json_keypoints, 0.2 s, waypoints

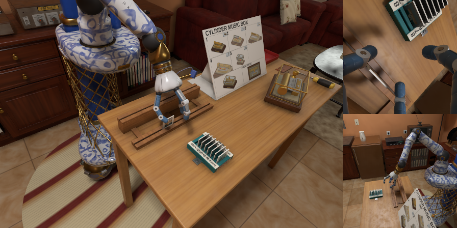R 612 35 93, 55 2 -83, 43 -86 27, 71, tips 0 -44 147, 38 22 147, -37 22 147. Base. Camera 977 -314 555, -56 49 -67, 61 79 7
{"arm": {"points": [545.7, 32.9, 193.3, 592.5, 74.2, 81.2, 631.8, -4.2, 105.6], "thumb": [0.0, -43.9, 146.5], "index": [37.6, 21.7, 146.8], "middle": [-37.5, 21.7, 146.9]}, "base": [0.0, 0.0, 0.000]}

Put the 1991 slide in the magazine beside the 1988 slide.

{"arm": {"points": [529.6, 27.0, 190.3, 575.5, 69.4, 78.1, 615.1, -9.5, 101.7], "thumb": [0.0, -44.1, 146.6], "index": [37.8, 22.0, 146.8], "middle": [-37.2, 21.7, 147.0]}, "base": [0.3, 0.1, 0.000]}
